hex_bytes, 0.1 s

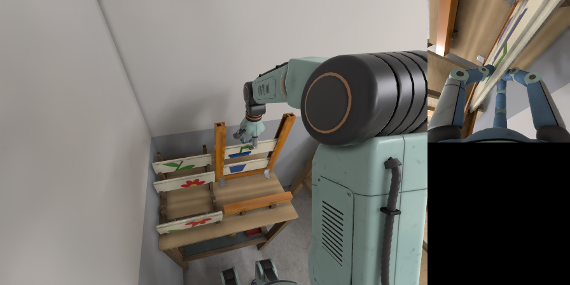R 157 508 480, 7 100 1, -21 0 98, 8, tips 0 -17 145, 5 9 141, -5 9 142. Base. Head -12 46. Camera 739, 0 72 70, 100 0 0

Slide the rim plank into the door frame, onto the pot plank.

80F7F78CA800800800C1E800800800800800800800800800800800800800800
